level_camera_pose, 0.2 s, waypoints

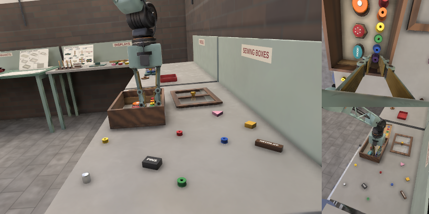R -63 273 819, 0 100 -9, 100 0 -1, 30. Base. Camera 328, -3 31 95, 100 9 0
R484568455500600491600500499030 B500500500

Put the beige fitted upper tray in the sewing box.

R484565455
